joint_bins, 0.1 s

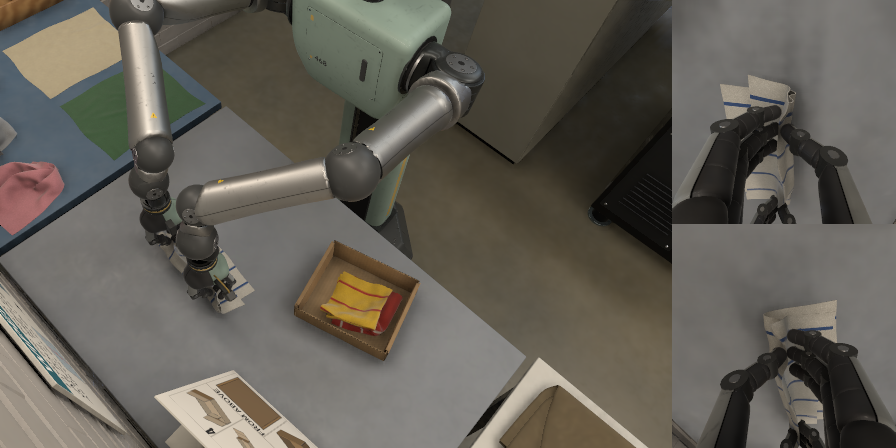R joints 105 16 -122 80 -64 17 -12, 605 -113 53, 2 0 -100, -97 23 -1, 0, tips 0 -6 146, 23 13 147, 0 11 149, -23 12 147. L joints 101 4 -121 64 -67 22 -41, 637 52 54, 1 0 -100, 98 -22 1, 0, tips 0 5 145, 23 -12 146, 0 -11 149, -23 -13 147. Torso joints 681. Base. Camera 903 499 1202, -44 -26 -86, -62 78 8

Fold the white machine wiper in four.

129 129 129 129 127 128 128 0 128 128 128 128 128 128 128 128 128 128 128 128 129 129 129 130 127 128 129 0 128 128 128 128 128 128 128 128 128 128 128 128 128 128 128 128
